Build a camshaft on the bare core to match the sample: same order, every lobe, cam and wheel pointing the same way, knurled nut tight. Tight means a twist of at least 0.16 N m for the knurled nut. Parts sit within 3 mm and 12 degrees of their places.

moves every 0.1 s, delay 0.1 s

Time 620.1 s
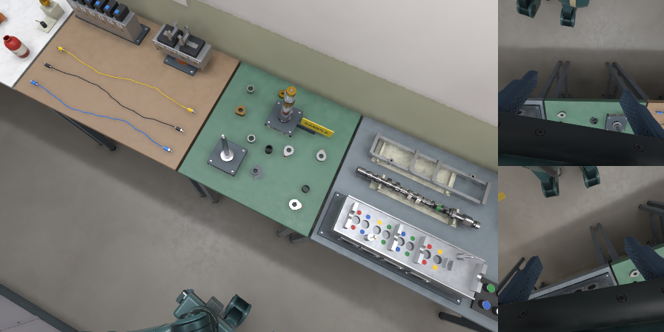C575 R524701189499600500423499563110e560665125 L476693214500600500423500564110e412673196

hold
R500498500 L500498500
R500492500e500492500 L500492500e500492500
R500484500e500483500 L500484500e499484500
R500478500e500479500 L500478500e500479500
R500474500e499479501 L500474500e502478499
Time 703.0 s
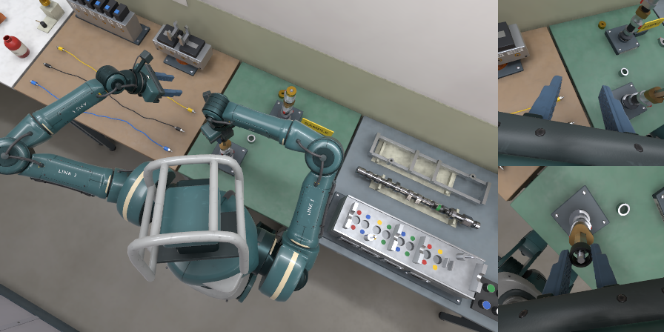C575 R479736338500600500579500562027e545672302 L442720376562572532547500412051e358672303

R500521500e499505503
R500524500
R500521500
R500515500
R500507500
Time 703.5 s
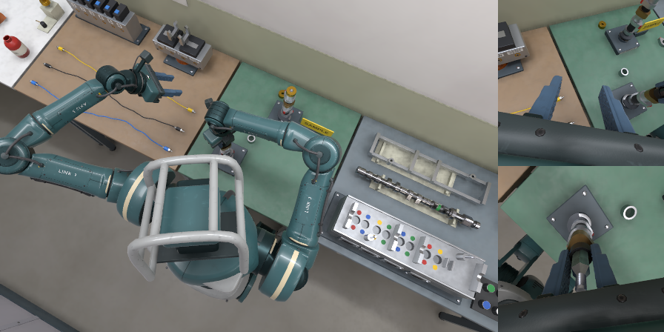C575 R479747338500600500579500562027e544675304 L442720376562572532547500412051e358672303

hold
hold
R500503500500500500517
hold
hold
hold
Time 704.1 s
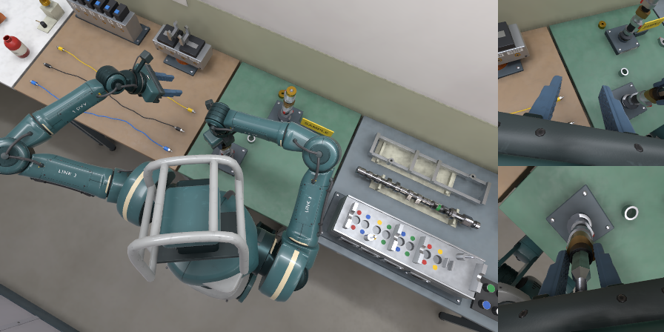C575 R479748338500600500579500562042e544676304 L442720376562572532547500412051e358672303

R501497500
R501484500
R500470500
R499459500
R502454500500500500503
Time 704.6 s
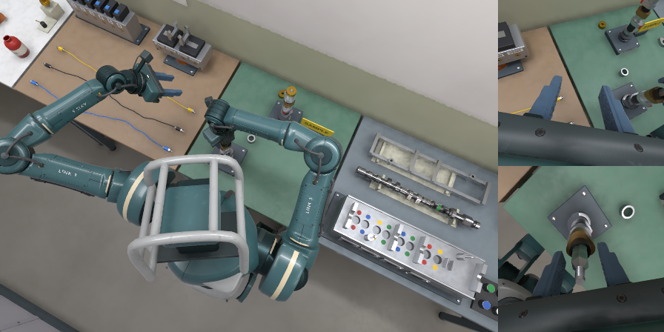C575 R479739338500600500579500562044e544671302 L442720376562572532547500412051e358672303

R512460498503503502500
R524473496506507504500
R536493496506508505500
R543510496505507504500
R545520496504506503500
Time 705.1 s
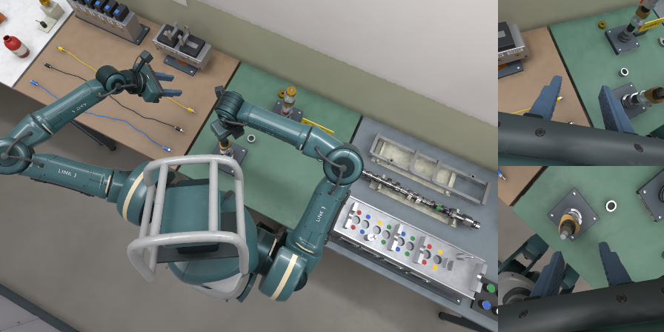C575 R491725336494599509584500554047e561667292 L442720376562572532547500412051e357672303

R545523496504506502503e540509477
R544524497504506502500e536511477
R543525498504506502500e534514477
R544526499503505502500e532517476
R544526499503505502500
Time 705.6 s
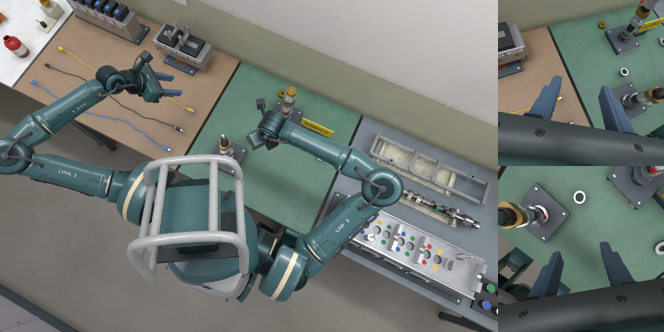C575 R516738334491598517590500544050e581674279 L442720376562572532547500412051e357672303

R543526500503505501500
R543527501503505501503
R542527502504505501500
R542527501504505501500
R542527502504506501500
